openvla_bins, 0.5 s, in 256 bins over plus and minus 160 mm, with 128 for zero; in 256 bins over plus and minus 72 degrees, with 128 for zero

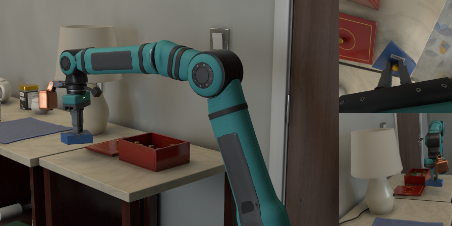R -305 53 1882, 0 98 20, -30 19 -93, 17. Camera 540, 0 -98 -21

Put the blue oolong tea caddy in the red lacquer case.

220 113 127 128 196 142 0
